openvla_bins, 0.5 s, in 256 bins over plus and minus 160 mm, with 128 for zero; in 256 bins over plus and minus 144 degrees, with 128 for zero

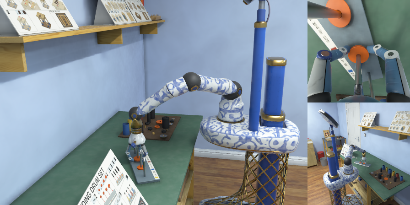R -85 299 1638, 3 96 28, -78 -16 61, 43, tips 0 -30 147, 26 15 146, -25 14 146. Base. Camera 772, -3 -96 -28

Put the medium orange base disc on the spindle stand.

128 128 128 128 128 128 100 128 119 129 136 133 129 120 133 129 128 128 128
